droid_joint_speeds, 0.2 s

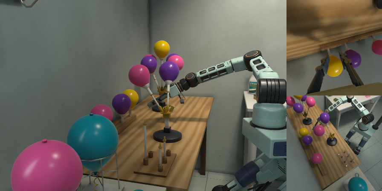R joints 107 73 70 95 -18 17 -55, 505 -482 119, 87 -3 -50, 10 99 12, 40. Torso joints 205. Base. Camera 591 1079 517, -2 -98 -22, -100 3 -3

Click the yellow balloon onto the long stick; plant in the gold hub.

[-0.64, 0.11, -0.28, -0.64, -0.10, -0.09, 0.00, 0.71, 0.000, 0.000, 0.000, 0.00]
